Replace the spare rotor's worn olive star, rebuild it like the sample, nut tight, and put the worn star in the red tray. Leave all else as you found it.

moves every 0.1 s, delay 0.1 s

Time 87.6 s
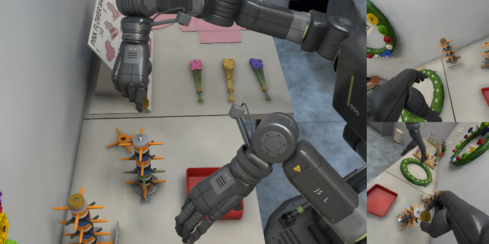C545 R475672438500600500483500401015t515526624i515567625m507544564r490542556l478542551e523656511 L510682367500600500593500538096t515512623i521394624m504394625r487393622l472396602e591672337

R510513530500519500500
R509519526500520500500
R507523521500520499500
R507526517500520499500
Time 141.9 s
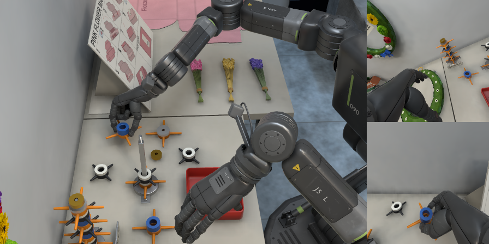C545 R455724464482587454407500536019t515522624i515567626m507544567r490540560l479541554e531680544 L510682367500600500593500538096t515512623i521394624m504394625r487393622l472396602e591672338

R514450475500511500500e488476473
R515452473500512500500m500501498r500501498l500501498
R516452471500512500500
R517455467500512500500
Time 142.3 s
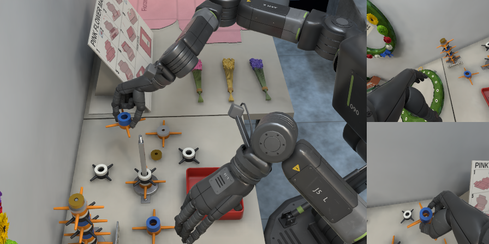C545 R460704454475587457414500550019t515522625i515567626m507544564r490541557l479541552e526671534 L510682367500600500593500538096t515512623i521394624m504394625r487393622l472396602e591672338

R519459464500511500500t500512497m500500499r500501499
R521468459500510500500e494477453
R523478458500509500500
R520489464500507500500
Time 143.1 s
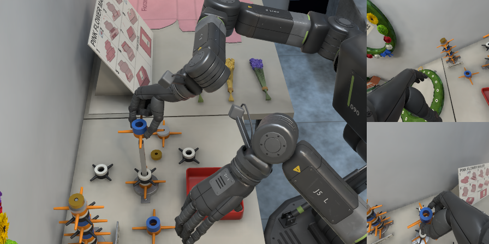C545 R473686428465587464427500569019t515522624i515567626m507545563r490542556l478542551e522659505 L510682367500600500593500538096t515512623i521394624m504394625r487393622l472396602e591672338

hold
hold
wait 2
R500499502
hold
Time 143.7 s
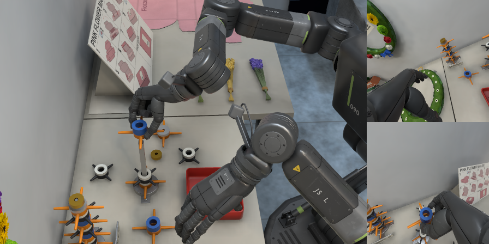C545 R473686428465587464427500569019t515522624i515567626m507545563r490542556l478542551e522659504 L510682367500600500593500538096t515512623i521394624m504394625r487393622l472396602e591672337

hold
hold
R501500501
R500502501
R500508501
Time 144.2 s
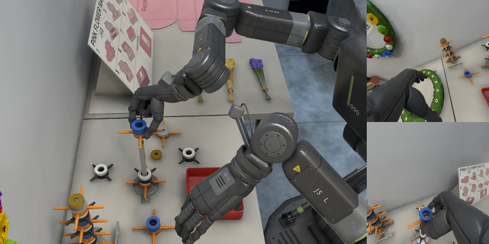C545 R472686428465587464427500569019t515522624i515567626m507545563r490542556l478542551e522659505 L510682367500600500593500538096t515512623i521394624m504394625r487393622l472396602e591672337

R501513501
R501516501
R501517500
R501517500e499506501
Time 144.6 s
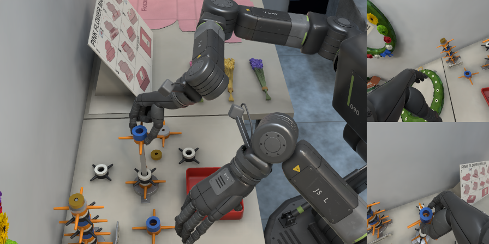C545 R472692429465587464427500569019t515522624i515567626m507545563r490542556l478542551e521662505 L510682367500600500593500538096t515512623i521394624m504394625r487393622l472396602e591672337

R501519501
R501526501
R502534501
R501540501
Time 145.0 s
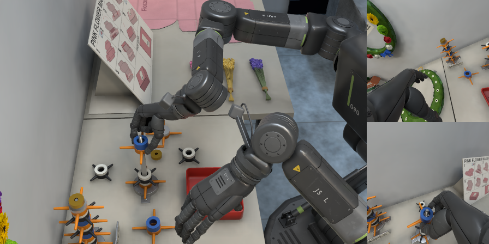C545 R472702428465587464427500569019t515522624i515567626m507545563r490542556l478542551e521666506 L510682367500600500593500538096t515512623i521394624m504394625r487393622l472396602e591672337

R501541501e498519499
R502538501
R502531501
R501523501
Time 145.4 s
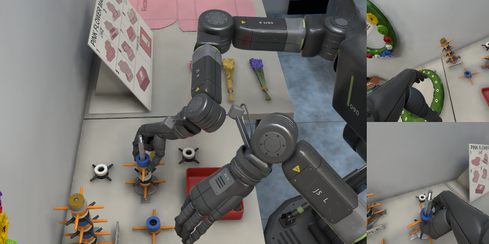C545 R472718428465587464427500569019t515522624i515567626m507545563r490542556l478542551e520673506 L510682367500600500593500538096t515512623i521394624m504394625r487393622l472396602e591672337

R501515501
R501506501
R501501501
hold
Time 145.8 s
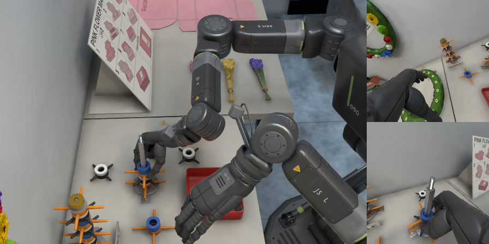C545 R472724429465587464427500569019t515522624i515567626m507545563r490542556l478542551e520678506 L510682367500600500593500538096t515512623i521394624m504394625r487393622l472396602e591672337

hold
Rt500506499i501494498
R501498500t500501500i500500501
Rt500499500i500501500
Rt500498500i500501500
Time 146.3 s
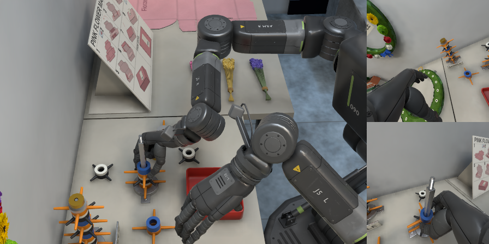C545 R472724428465587464427500569020t515521624i515568626m507545563r490542556l478542551e520678506 L510682367500600500593500538096t515512623i521394624m504394625r487393622l472396602e591672337

R501497501t500498500i500502499
R501494501t500497500i500503500
R501484501t500492500i500511500m500499504r500500503l500500502
R501475501t500487500i500514500m500498507r500499504l500499503e500486498
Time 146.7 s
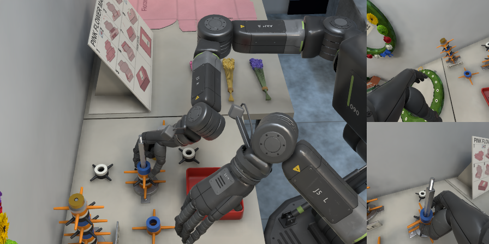C545 R472723429465587464427500569023t515519624i515570626m507545563r490542556l478542551e520677506 L510682367500600500593500538096t515512623i521394624m504394625r487393622l472396602e591672337

R502471501t500485500i500516499m500498508r500498507l501498506
R505472504500497500500t500490500m500500506
R512470511500492500500t500497500m500501505r500500504l500500503
R519467520500486500500r500500502l500500502
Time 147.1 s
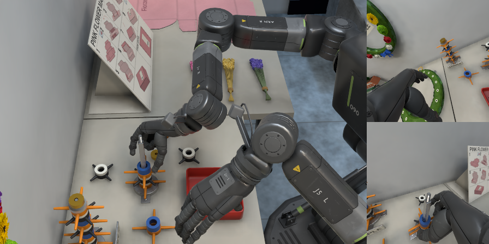C545 R473713429466587463426500568045t515505624i514587625m507543571r490540562l479540556e520672507 L510682367500600500593500538096t515512623i521394624m504394625r487393622l472396602e591672337

R527476527500482500500t500501500r500500502l500500502e509488547
R530488530500481500500l501499502
R531504529500480499500r500500502l500500501
R528515526500480499500l500500501
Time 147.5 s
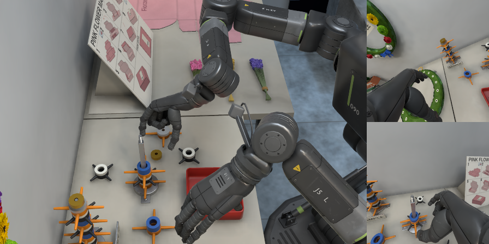C545 R483704438475586457413499550046t515505624i514589625m507544574r490540565l479539559e523668525 L510682367500600500593500538096t515512623i521394624m504394625r487393622l472396602e591671338

R525522524500480500500
R523527522500480500500
R522533520500480500500
R520537518500480500500
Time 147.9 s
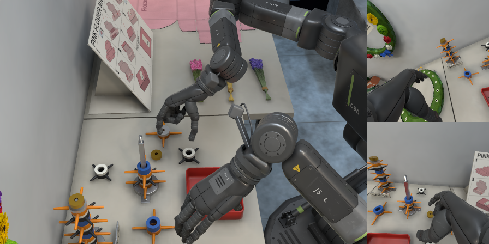C545 R494712448488587452403500524047t515505624i514589625m507544574r490541566l479539559e531674544 L510682367500600500593500538096t515512623i521394624m504394625r487393622l472396602e591672338

R515537512500484500500e518514526
R509534507500488500500e511509514
R504525502500493500500
R501514501500497500500
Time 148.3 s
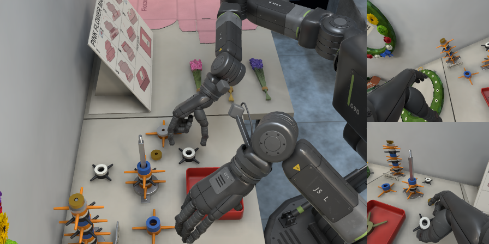C545 R500728453500587450400500500047t515505624i514589625m507544574r490541566l479539560e538680555 L510682367500600500593500538096t515512623i521394624m504394625r487393622l472396602e591672338

R501505500
hold
hold
hold
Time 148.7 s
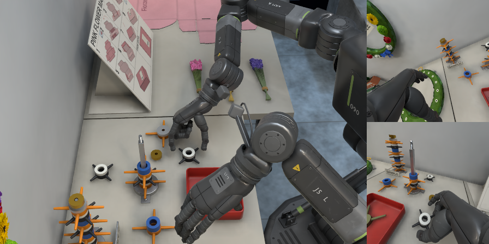C545 R500732454501587450400500497047t515505624i514589625m507544574r490541566l479539560e539681556 L510682367500600500593500538096t515512623i521394624m504394625r487393622l472396602e591672338

hold
hold
R501499499
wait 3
R501504499500501500500t500506500i500493500
R502509498t500511500i500487500
R502513498t500512500i500487500
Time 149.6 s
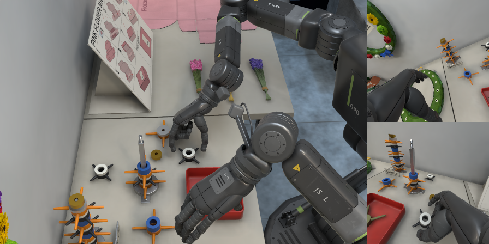C545 R500733453501587450400500498042t515507624i515585625m507544574r490541566l479539560e538681556 L510682367500600500593500538096t515512623i521394624m504394625r487393622l472396602e591672338

R501512499t500511500i501487500
R501509500t500509500i501488500
R501504500t500508500i500489500
Rt500509500i500496500
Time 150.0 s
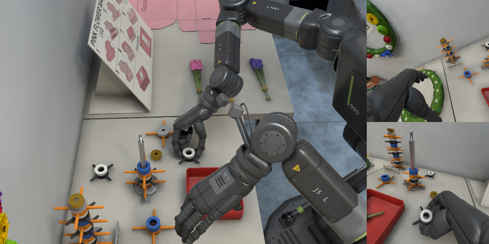C545 R501738453501587450400500498021t515520624i515569625m507544574r490541566l479539560e538684555 L510682367500600500593500538096t515512623i521394624m504394625r487393622l472396602e591672338

Rt500499500i500500499
Rt500503499i501496499m500500499r500500499l500500499
Rt501507498i502490498m500500497r500500497l501500497
Rt501509498
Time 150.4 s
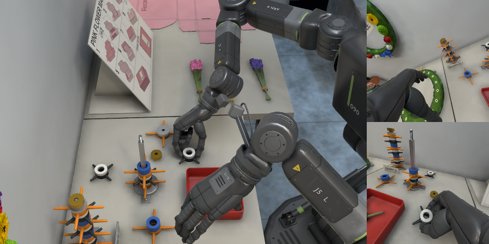C545 R501738453501587450400500498020t515521624i515568625m507544573r490541566l478539559e538684555 L510682367500600500593500538096t515512623i521394624m504394625r487393622l472396602e591672338

R501498499t501511498i501489498m500500497r500500497
R501491499m500500497r500500497l500500498
R501483499t501511498i501489497m500500497l500500498
R499474496m500500497r500500497l500500498
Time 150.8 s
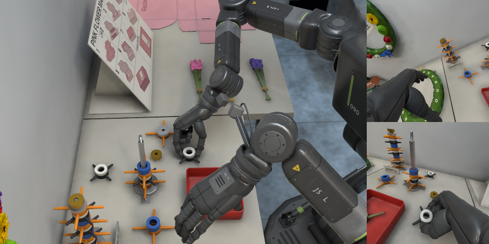C545 R501736453501587450400500498018t515522624i515567625m507544569r491540562l479539556e538684555 L510682367500600500593500538096t515512623i521394624m504394625r487393622l472396602e591672338

R497468491m500500497r499500497l501501498
R494459486e490482487
R492452483m500500497r500501497l500501498e489478486
R490449482e488479481
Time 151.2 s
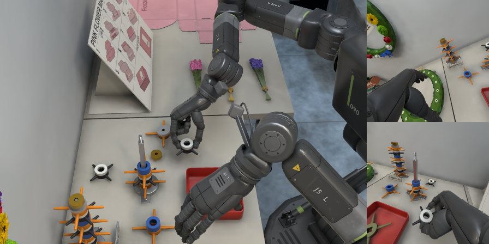C545 R498722449501587450400500498018t515522624i516566625m507544566r490540559l479540553e536679552 L510682367500600500593500538096t515512623i521394624m504394625r487393622l472396602e591672338

R488448481e488479480
R486450481t501512498m500501498r499501498l500501498e489478480
R483451480500499500500
R479454480
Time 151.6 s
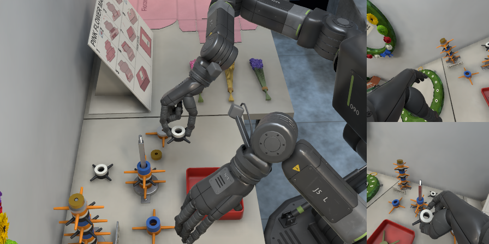C545 R493702441501587450400500498019t515522624i516566625m507544563r490542557l478541551e531670545 L510682367500600500593500538096t515512623i521394624m504394625r487393622l472396602e591672338

R473458479
R466468478
R463479479
R467489483e492496475
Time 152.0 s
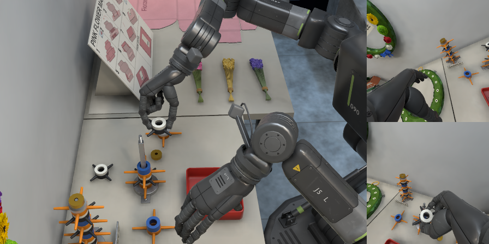C545 R481687432502587450400501497019t515522624i516567625m507545563r490542556l478542551e527663534 L510682367500600500593500538096t515512623i521394624m504394625r487393622l472396602e591672338

R477497489e495496482
R488500495e497499490
hold
hold
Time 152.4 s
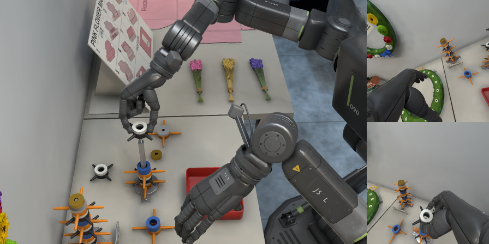C545 R472686428502587450400500497019t515522624i516567625m507545563r490542556l478542551e524662526 L510682367500600500593500538096t515512623i521394624m504394625r487393622l472396602e591672338

hold
hold
R501500500
hold
R501500500
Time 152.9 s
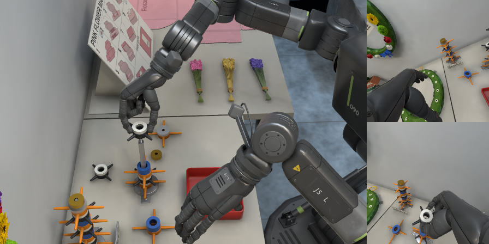C545 R472686428501587450400500497019t515522624i516567625m507545563r490542556l478542551e524662526 L510682367500600500593500538096t515512623i521394624m504394625r487393622l472396602e591672337

hold
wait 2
R501500501
R500502500
R500508500
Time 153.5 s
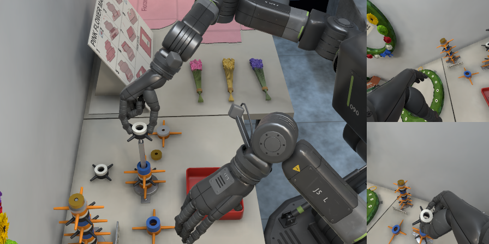C545 R472686428501587450400500497019t515522624i516567625m507545563r490542556l478542551e524662526 L510682367500600500593500538096t515512623i521394624m504394625r487393622l472396602e591672337

R501513500
R501517500
R501517500
R501517500
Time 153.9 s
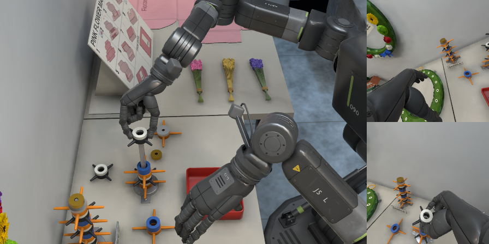C545 R472692428501587450400500497019t515522624i516567625m507545563r490542556l478542551e524665526 L510682367500600500593500538096t515512623i521394624m504394625r487393622l472396602e591672337

R502519500
R502526500
R501534501e499513501
R501536501e499515501
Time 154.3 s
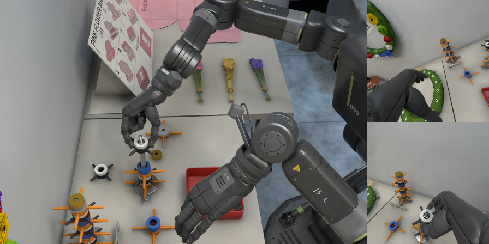C545 R472700428501587450400500497019t515522624i516567625m507545563r490542556l478542551e524669527 L510682367500600500593500538096t515512623i521394624m504394625r487393622l472396602e591672338

R501533501e499514500
R501525500e499512500
R501515500e499507498
R501506500
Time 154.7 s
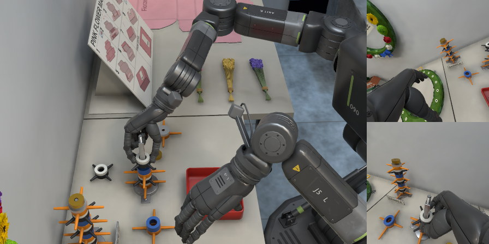C545 R472714428501587450400500497019t515522624i516567625m507545563r490542556l478542551e523674528 L510682367500600500593500538096t515512623i521394624m504394625r487393622l472396602e591672337

R501501500
hold
hold
R501499500t501509498i501492498r500501500
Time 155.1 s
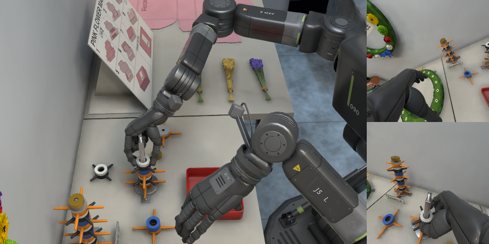C545 R472716428501587450400500497019t515522624i516567625m507545563r490542556l478542551e523675528 L510682367500600500593500538096t515512623i521394624m504394625r487393622l472396602e591672337

Rt500503500i500497500
R501498500t500499500i500501500r500499500
Rt500499500i500501500r500499500
R501497500t500498500i500502500
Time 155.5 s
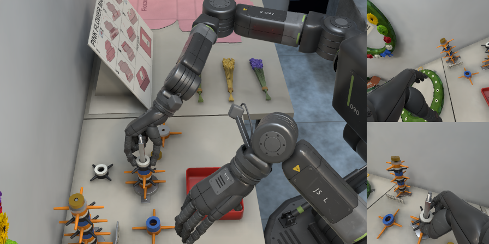C545 R472716428501587450400500497020t515521625i515568625m507545563r490542556l478542551e523675528 L510682367500600500593500538096t515512623i521394624m504394625r487393622l472396602e591672338

R501495500t500498500i500502500
R501487500t500495500i500507500m500500502r500500501l500499501
R501479501t500490500i500512500m500499506r500499504l500499503
R500474502500502500500t500486500i500517500m500498507r500501505l500499503
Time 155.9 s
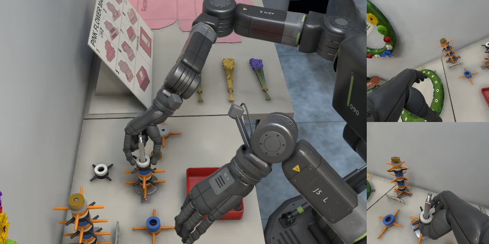C545 R472714428501587450400500497025t515518625i515571625m507545563r490541556l478541551e523674528 L510682367500600500593500538096t515512623i521394624m504394625r487393622l472396602e591672338

R500472503500504500500i500514500m499499507r500499506l501498506
R502464498500508500500m499500506l500499504e499481490
R505458492500511500500t500498500r500500502l500500503e498476483
R509460480500514500500r500500502l500500502e496476470
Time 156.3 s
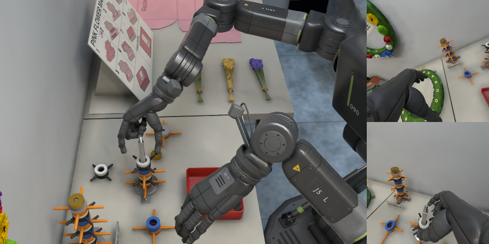C545 R471703429499587450400500503046t515505625i515588625m506543572r490540562l478539556e523669527 L510682367500600500593500538096t515512623i521394624m504394625r487393622l472396602e591672338

R513471469500515500500r500500502e495480459
R515488459500516500500r500500502l501499502e495486448
R515504456500517500500r500500502e497492444
R514519458500518500500
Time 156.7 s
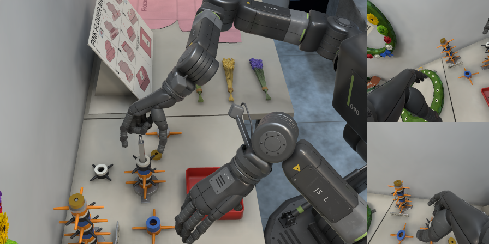C545 R475691418488587451403500524047t515505625i515589625m506544574r490540565l478539559e522661512 L510682367500600500593500538096t515512623i521394624m504394625r487393622l472396602e591672338

R511529463500519501500
R508540470500519500500
R506545476500519500500
R504550482500518500500e507524458
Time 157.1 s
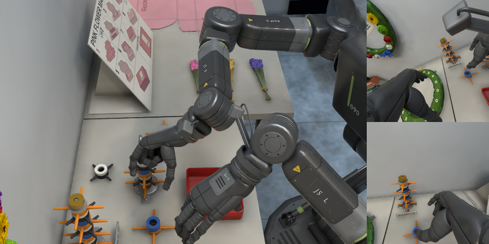C545 R479705401475587457414500551047t515505625i515589625m506544574r490540566l479539559e523666485 L510682367500600500593500538096t515512623i521394624m504394625r487393622l472396602e591672338

R502550487500516501500e508525464
R500543494500512501500e507524474
R500533498500508500500
R501522500500504500500
